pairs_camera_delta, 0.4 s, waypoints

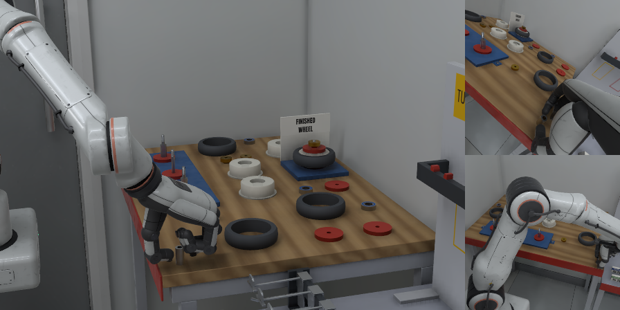R -92 188 1350, -5 90 44, 90 -15 41, 13, tips 24 42 155, 24 92 157, 9 62 105, -14 57 94, -30 55 84. Base. Camera 590, -2 -95 -30

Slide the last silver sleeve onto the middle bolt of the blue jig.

position x=+0 y=+0 z=+0 grip=-9 thumb thumb_x=+0 thumb_y=+5 thumb_z=+0 index index_x=+1 index_y=-9 index_z=+0 middle middle_x=+0 middle_y=+0 middle_z=+0 ring ring_x=+0 ring_y=+0 ring_z=+0 little little_x=+0 little_y=+0 little_z=+0
